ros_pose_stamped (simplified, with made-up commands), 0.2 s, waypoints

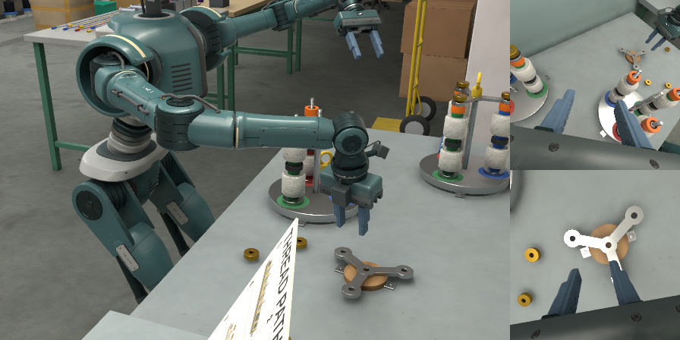R 602 -268 128, 6 20 -98, 95 -30 -1, 40. L 523 226 356, 47 -57 -67, -77 -64 0, 55. Base. Camera 773 -1268 698, -32 85 -41, 94 35 0
right_pose: {position: {x: 0.6020, y: -0.2682, z: 0.1284}, orientation: {x: -0.802, y: -0.588, z: -0.082, w: 0.064}}
right_gripper: {position: 0.0398}
left_pose: {position: {x: 0.5229, y: 0.2262, z: 0.3557}, orientation: {x: 0.828, y: -0.388, z: 0.367, w: 0.171}}
left_gripper: {position: 0.0549}
base: {forward: 0.0000, left: 0.0000, turn_left: 0.000}

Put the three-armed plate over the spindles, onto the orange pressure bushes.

right_pose: {position: {x: 0.6196, y: -0.2753, z: 0.0966}, orientation: {x: -0.785, y: -0.618, z: -0.032, w: 0.026}}
left_pose: {position: {x: 0.5228, y: 0.2263, z: 0.3557}, orientation: {x: 0.828, y: -0.388, z: 0.367, w: 0.171}}
base: {forward: -0.0002, left: 0.0001, turn_left: 0.000}
